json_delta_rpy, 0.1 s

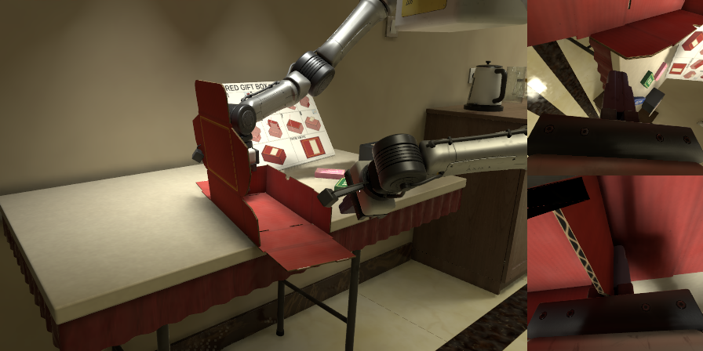R 522 -7 26, -6 -2 -100, 27 -96 0, 3. L 335 264 62, 16 -72 -68, 9 -67 73, 0. Base. Camera 621 1006 338, -15 -95 -27, -99 15 1

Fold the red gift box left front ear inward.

{"right": {"grip": 0.00}, "left": {"position": {"x": 11.5, "y": -4.8, "z": -3.2}, "rotation": {"roll": -0.9, "pitch": 0.7, "yaw": 1.6}}}
